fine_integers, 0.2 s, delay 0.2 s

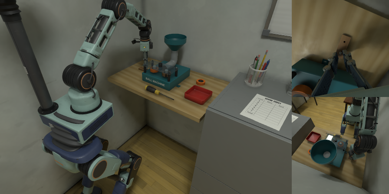R 621 15 845, 0 -1 -100, 90 43 0, 18. Base. Camera -446 -622 1425, 70 43 -57, 50 -86 -2
62102,1534,84459,16794,26476,-87,1791,0,0,0

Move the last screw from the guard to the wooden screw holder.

58651,-495,91094,17773,25816,-75,1790,-5,-1,0
